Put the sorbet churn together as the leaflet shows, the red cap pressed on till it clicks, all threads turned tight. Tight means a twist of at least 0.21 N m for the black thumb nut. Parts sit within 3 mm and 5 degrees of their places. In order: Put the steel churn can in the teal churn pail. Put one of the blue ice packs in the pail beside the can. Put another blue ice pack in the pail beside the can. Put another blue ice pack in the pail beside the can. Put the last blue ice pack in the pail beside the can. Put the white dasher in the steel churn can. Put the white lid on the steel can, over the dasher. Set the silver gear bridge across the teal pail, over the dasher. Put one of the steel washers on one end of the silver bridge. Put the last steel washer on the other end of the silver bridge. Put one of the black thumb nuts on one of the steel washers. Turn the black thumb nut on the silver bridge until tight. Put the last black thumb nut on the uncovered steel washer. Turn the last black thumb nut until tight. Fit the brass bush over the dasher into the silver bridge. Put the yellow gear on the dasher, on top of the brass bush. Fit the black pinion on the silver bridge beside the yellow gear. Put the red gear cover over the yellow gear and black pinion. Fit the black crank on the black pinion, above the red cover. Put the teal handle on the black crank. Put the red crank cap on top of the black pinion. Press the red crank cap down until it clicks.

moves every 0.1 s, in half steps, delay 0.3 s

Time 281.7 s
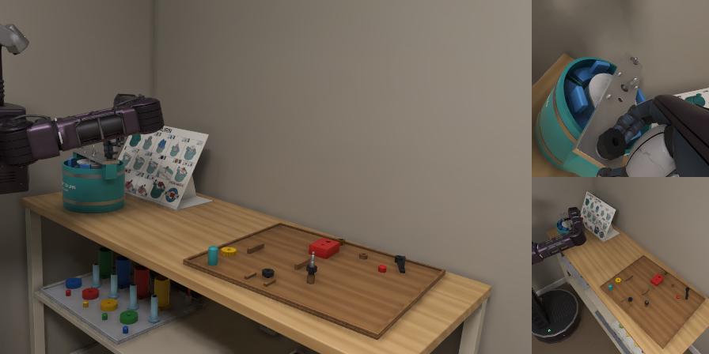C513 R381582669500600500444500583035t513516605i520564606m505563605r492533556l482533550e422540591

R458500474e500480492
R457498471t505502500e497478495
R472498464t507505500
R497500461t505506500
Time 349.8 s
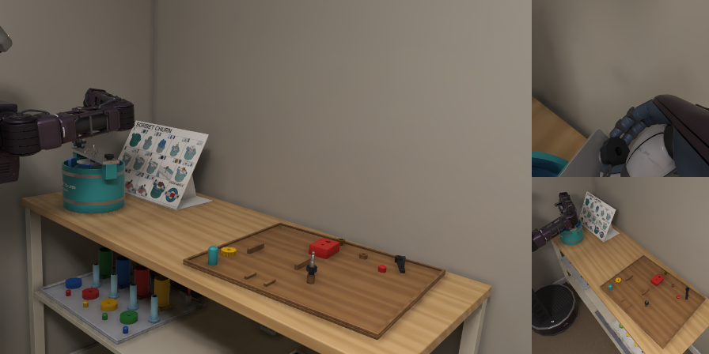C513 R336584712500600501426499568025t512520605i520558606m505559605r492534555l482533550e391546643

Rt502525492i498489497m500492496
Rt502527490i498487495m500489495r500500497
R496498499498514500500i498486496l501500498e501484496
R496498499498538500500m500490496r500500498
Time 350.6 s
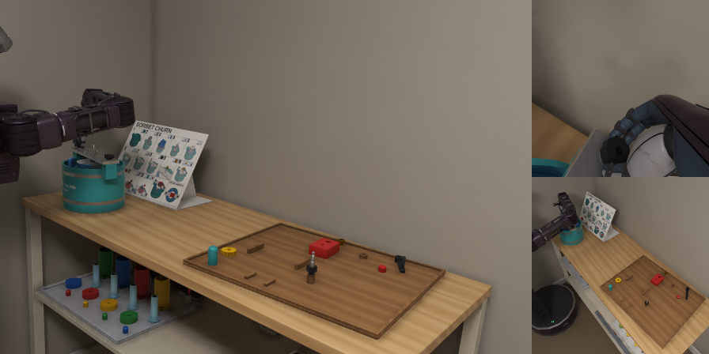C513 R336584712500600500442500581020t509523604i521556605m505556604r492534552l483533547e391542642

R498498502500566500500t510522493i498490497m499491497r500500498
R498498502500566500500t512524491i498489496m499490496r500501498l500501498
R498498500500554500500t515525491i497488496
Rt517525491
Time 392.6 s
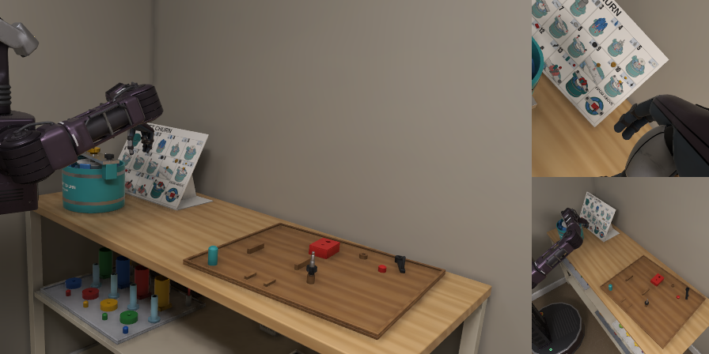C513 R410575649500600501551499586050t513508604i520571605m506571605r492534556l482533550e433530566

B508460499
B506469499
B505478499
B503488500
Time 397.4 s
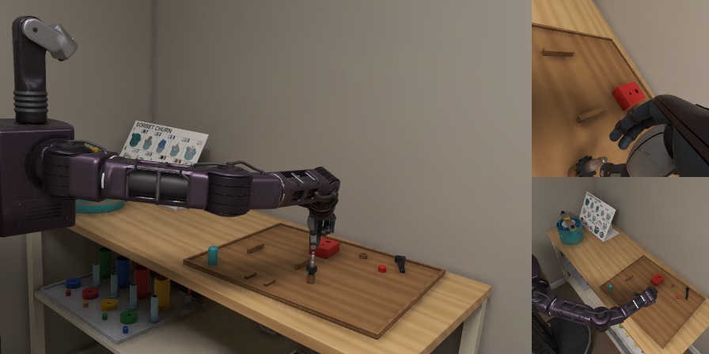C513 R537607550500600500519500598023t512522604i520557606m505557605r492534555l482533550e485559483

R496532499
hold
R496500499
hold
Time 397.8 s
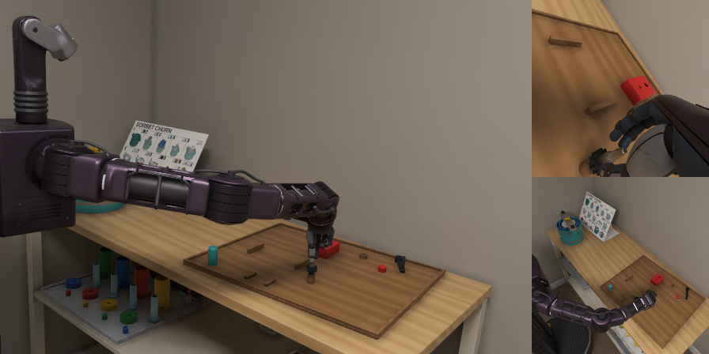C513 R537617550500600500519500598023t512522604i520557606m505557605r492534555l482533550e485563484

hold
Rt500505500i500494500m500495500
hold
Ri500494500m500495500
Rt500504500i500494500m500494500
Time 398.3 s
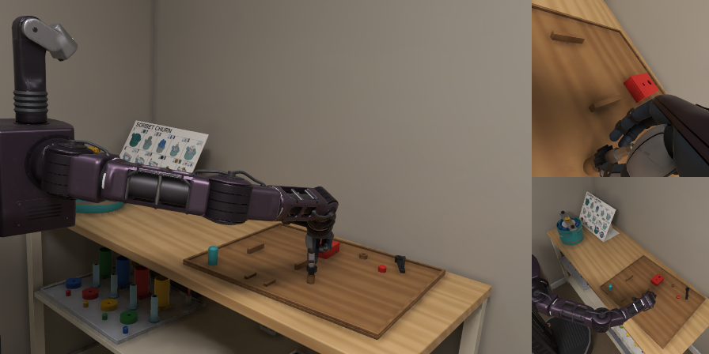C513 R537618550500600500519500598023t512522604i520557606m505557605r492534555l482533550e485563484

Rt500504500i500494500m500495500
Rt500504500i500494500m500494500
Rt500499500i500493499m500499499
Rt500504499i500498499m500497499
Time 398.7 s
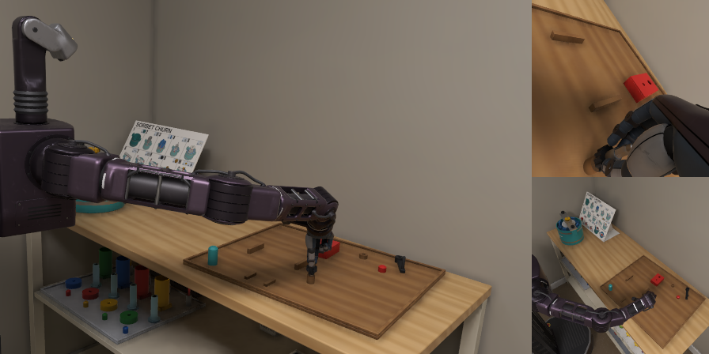C513 R537618550500600500519500598010t512527604i520550606m505550606r492534555l482533550e485563484

Rt501510497i499497498m500496497r500500499l500500498
Rt502514495i499498498m500494497r500500497l501500498
R498490502t501511497m500495498
R498476502i499496499m499494498l501501498
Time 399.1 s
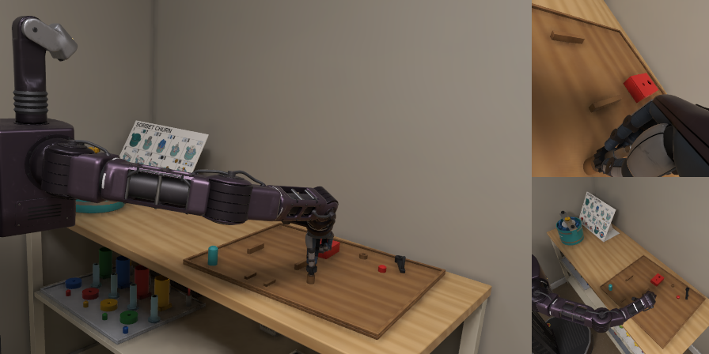C513 R537618550500600500519500598007t512527605i520545605m505548606r492534555l482533550e485563484

R498462502r500500498l501500498
R496456499m499493497r500500498
R496456499r500500498l500500498
R498456500
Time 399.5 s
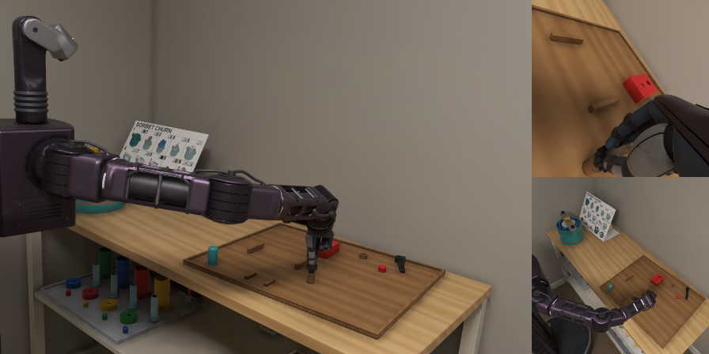C513 R537616550500600500519500598005t513529604i520546605m505549606r492534553l483533548e485561484

R498466502r500500498l500500498
R498480502
hold
Rr500501498l500501499
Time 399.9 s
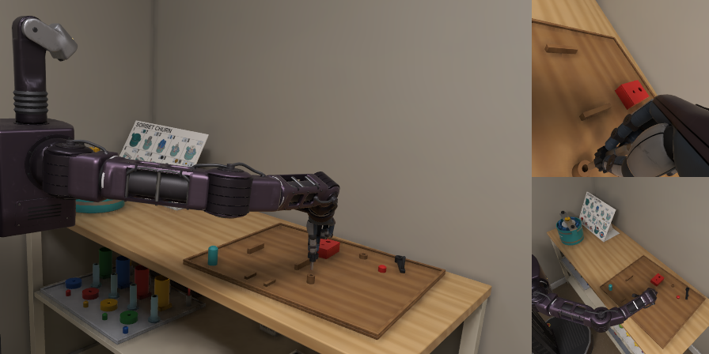C513 R537608550500600500519500598005t513529604i520545605m505548606r492534550l482533546e485558483

hold
B500500501
B502504507
B504510519
Rt500510497r499501499l500501499 B507516532
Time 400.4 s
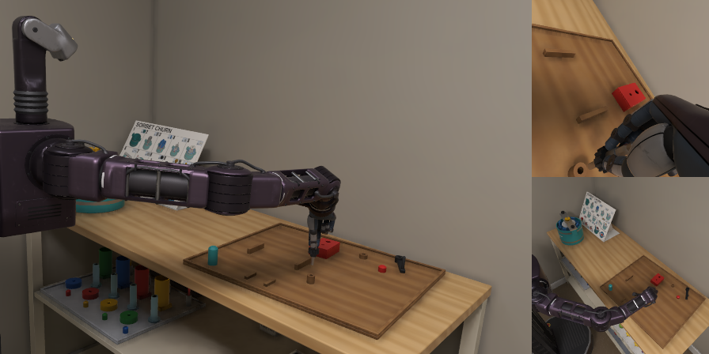C513 R537606550500600500519500598005t513529604i520545605m505548606r492534548l482534544e485558483

B509522545
B511529556
B513534565
B514537572
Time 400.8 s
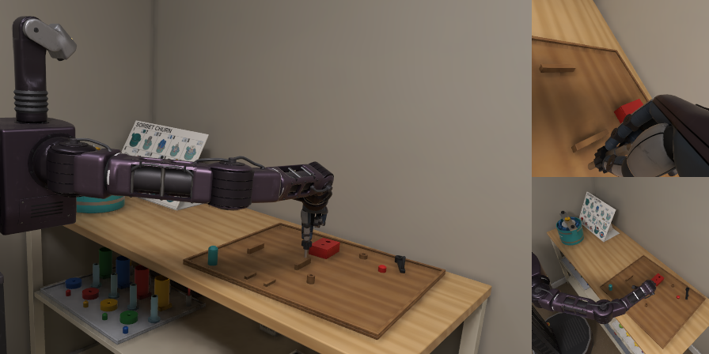C513 R531606571500600500510500599005t513529604i520545605m505548606r491535547l482535543e486558499

B514538576
B514538576
B514538574
B514536570
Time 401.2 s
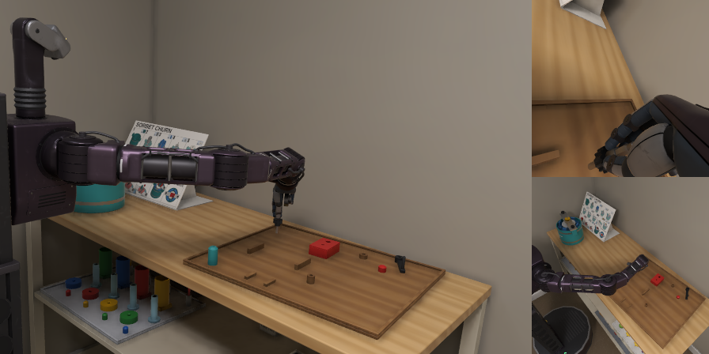C513 R509606618500600500489500599005t513529604i520545605m505548606r491535547l482535543e479558539

B513532564
B511528556
B509522544
B506516531
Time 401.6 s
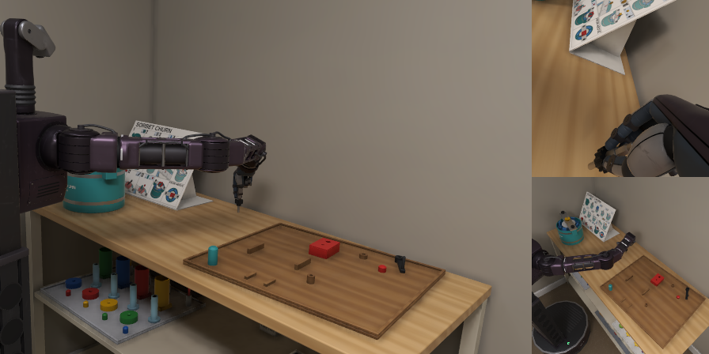C513 R478606660500600500469500595005t513529604i520545605m505548606r491535547l482535543e465558576

B504509518
hold
hold
hold
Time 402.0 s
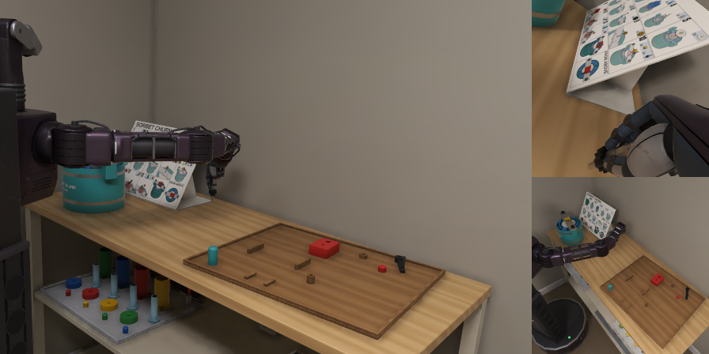C513 R460606677500600500459500591005t513529604i520545605m505548606r491535547l482535543e456558593

hold
hold
R492470500500502500500
R480444498500504500500t499510497r500501500
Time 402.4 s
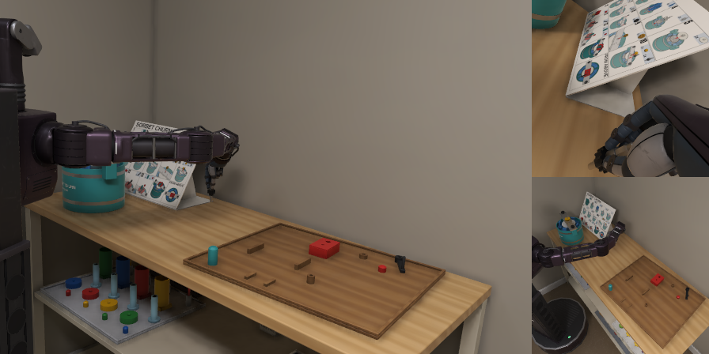C513 R460606677500600500460500591005t513529604i520545605m505548606r491535547l482535543e456558593

R441432501500514498500
R395438504500524498500
R364442508502530498500t500511496m500493496e499450494
R356446509502532500500t500513495i499496498m500492496e487446514
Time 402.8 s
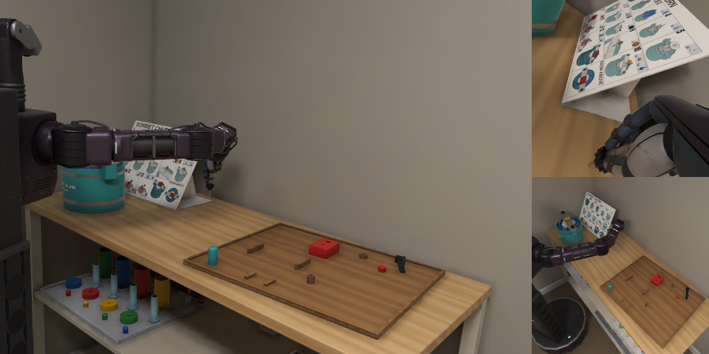C513 R456598678500600500463500593005t512529604i520545605m505548606r491536547l482535543e457554591

R354448509502532500500
R356450509502534500500
R356450509502534500500
R356448509502534502500t501513496
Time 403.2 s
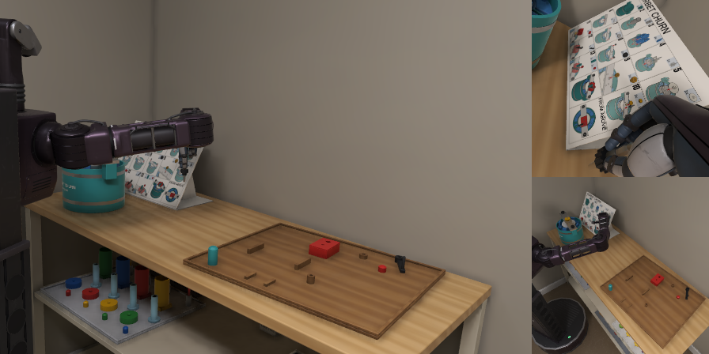C513 R430588680502600501483499599004t512530604i520545605m505548606r491536547l482535543e455544593

R356448509502534502500e425444571
R354448509502534500500e409436572
R352448508500534500500e384414565
R354450509500532500500e360396550
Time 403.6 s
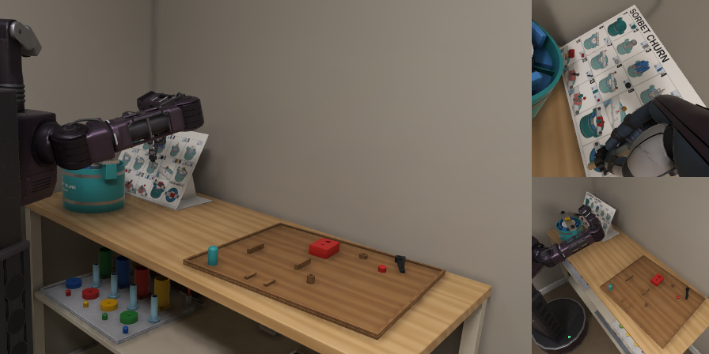C513 R402578682502600502505498600004t512530604i520545605m505548606r491536547l482535543e444534605

R360450508502532498500e343392531
R371458506504530499500e351424522
R406488504502522500500e394468520
R445518502502512500500
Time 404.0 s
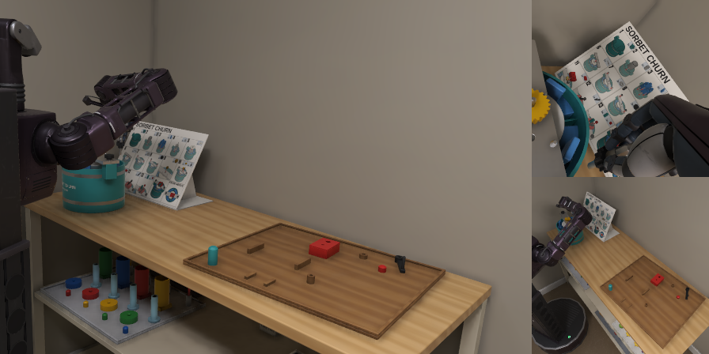C513 R374569684503600502527497596004t512530604i520545605m505548606r491536547l482535543e418516615

R480524500
hold
R498502498500500500500
hold
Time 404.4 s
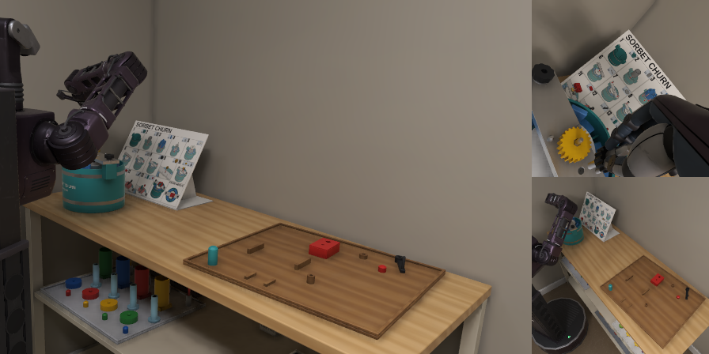C513 R361569684503600503537496593004t512530604i520545605m505548606r491536547l482535543e403512619

hold
hold
hold
R500500498
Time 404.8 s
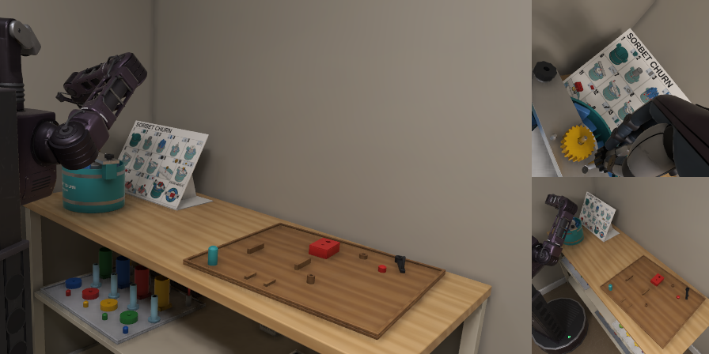C513 R361570684503600503537496593004t512530604i520545605m505548606r491536547l482535543e403512619

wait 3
R496506499500508498500
R494512499501514496500e471496503
R494518497501512496500e469492500
R496516497500506498500e480492498
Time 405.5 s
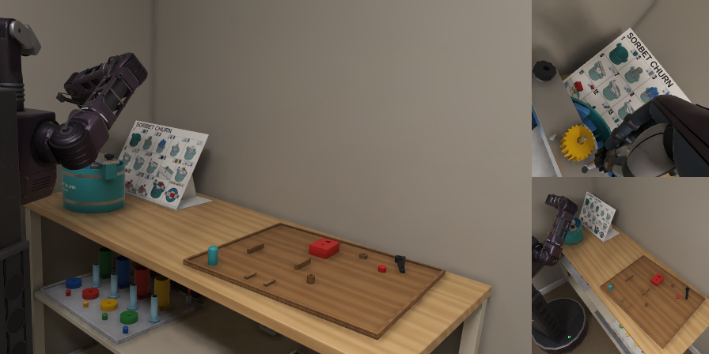C513 R361570684503600503538496593004t512530604i520545605m505548606r491536547l482535543e403512619

R498512498e492498500
Re498500502
hold
R498500498
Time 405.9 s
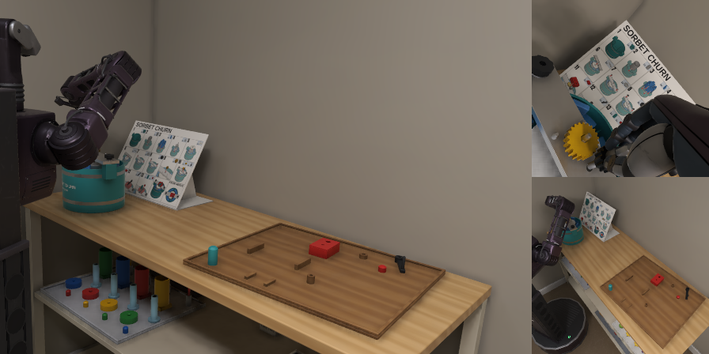C513 R361573684505600503544495590004t512530604i520545605m505548606r491536547l482535543e399511619

hold
Rt502513495i499496499m500491495
hold
R498500500
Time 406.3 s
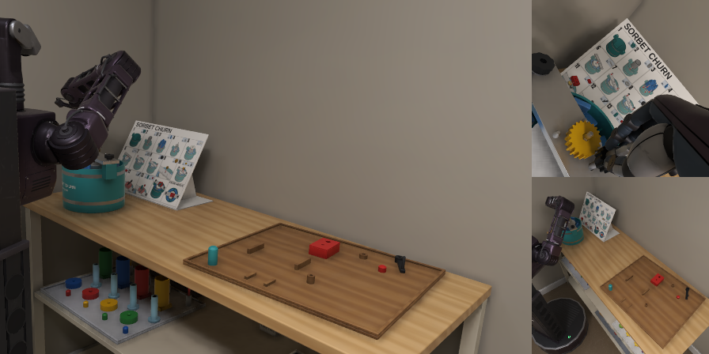C513 R361574684505600503544495590004t512530604i520545605m505548606r491536547l482535543e399511619

R498504498502500502500
R498508498
R498512498
R498516500
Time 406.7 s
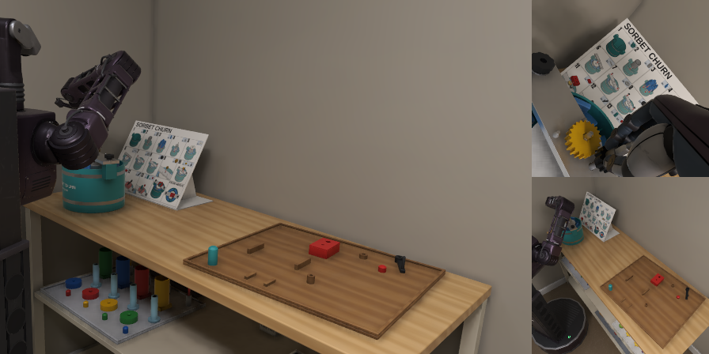C513 R361574684505600503544495590004t513530604i520545605m506548605r491536547l482535543e399512619

R498518500
R498514498
R498508498
R498506498
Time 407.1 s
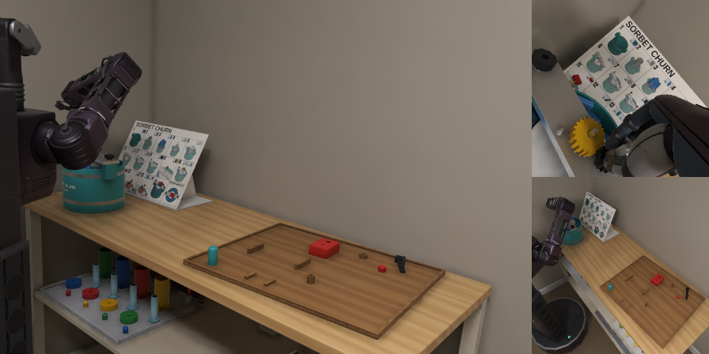C513 R361577684504600503544495590004t513530604i520545605m506548605r491536547l482535543e399513620

hold
hold
hold
Rt501510497i499497499m499493497
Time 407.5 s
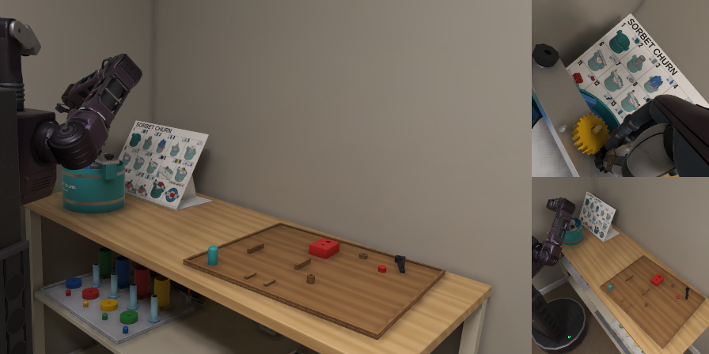C513 R361579684504600503544495590004t513530604i520545605m506548605r491536547l482535543e399513621

Rt500503499i500499500m500498499
Rt500499500i500501500m500501500
Rt500497500i500503500m500503500
Rt500495500i500505500m500505500
Rt500492500i500512500m500508500r500498502l500499501
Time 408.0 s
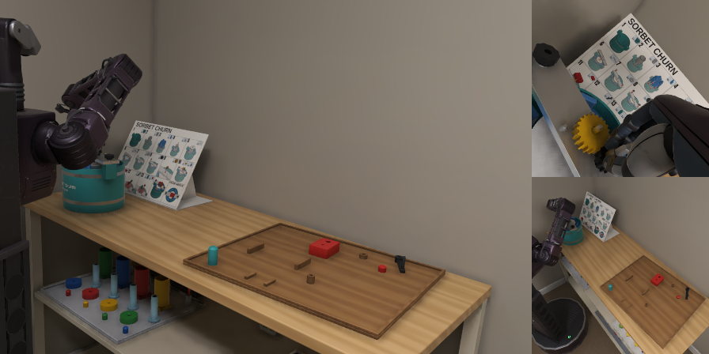C513 R361579684504600503544495590006t513528604i520546606m506549605r491536547l482535543e399514621

Rt500495500i500509500m500506500r500497503l500498505
Rt500498500r500499504l500499503
Rm499500500r500500503
Rr500500502l501500501
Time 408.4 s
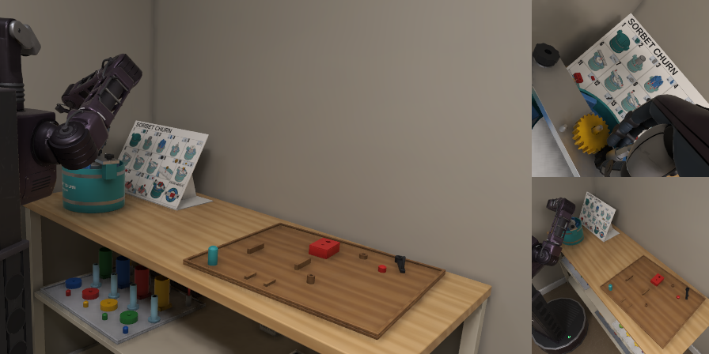C513 R361579684504600503544495590021t513522604i520555606m506556605r491534549l482534544e399513621

R498494500r500500502
R498474498l500500501
R498454498r500500502l500500501
R498442498l500500501
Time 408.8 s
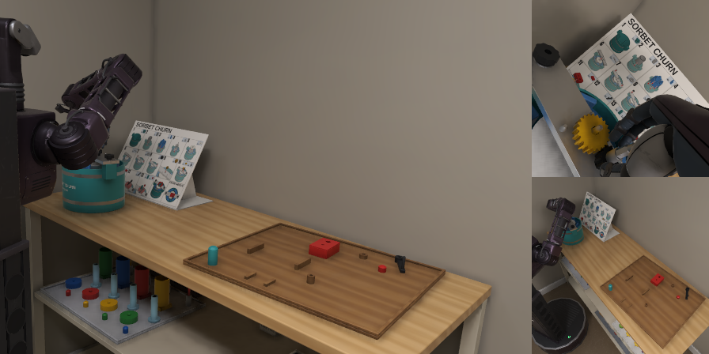C513 R361579684504600503544495590022t513522604i520557605m505557605r492534552l482533547e399513621

R498446498r500500502l500500501e497478483
R498464500r500500502l500500501
Rl500500501
hold
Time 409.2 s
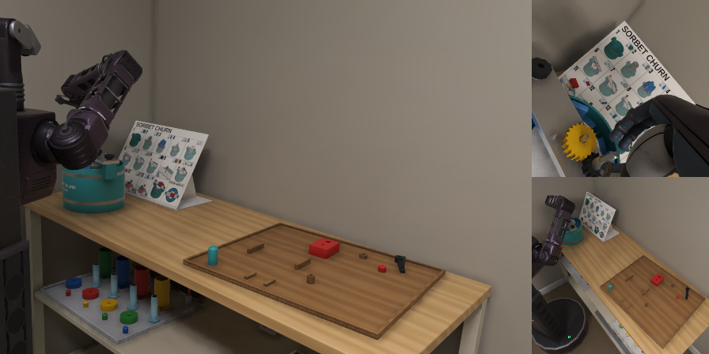C513 R361569684504600504544495590022t513522604i520557605m505557605r492534554l482533548e400510618

Rl501500501
R498500498
B499499501
B496495502
B492489504
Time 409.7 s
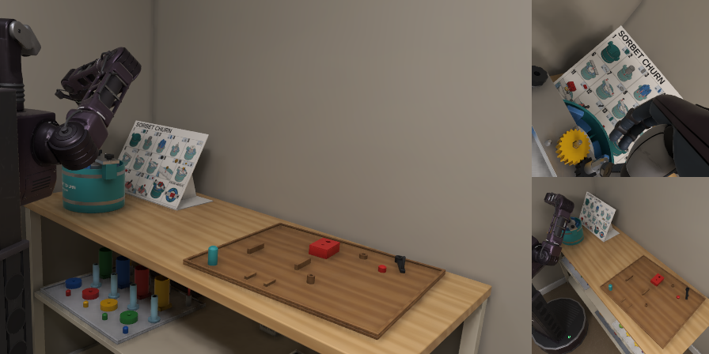C513 R361567684504600503544495590022t513522604i520557605m505557605r492534555l482533550e399509617

B488483507
B484477510
B480472512
B476467514
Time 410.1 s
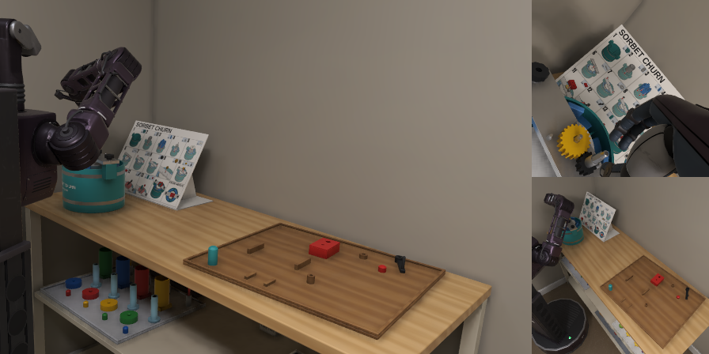C513 R362567681504600503543495590022t513522604i520557605m505557605r492534555l482533550e402509614

B472462516
B469457517
B467453519
R500500498 B464449521
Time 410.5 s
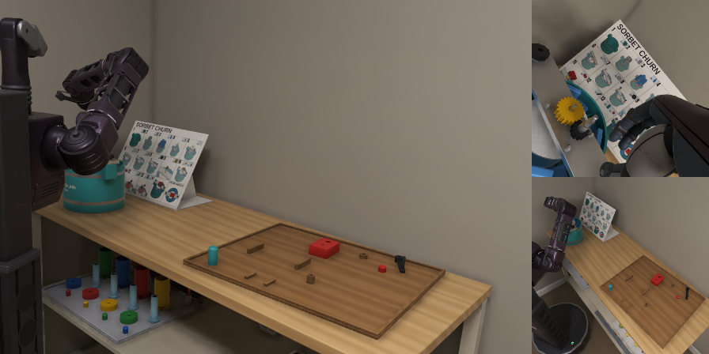C513 R367567668504600504539495592022t513522604i520557605m505557605r492534555l482533550e410509603

B462447522
B460444523
B459442524
B458440525
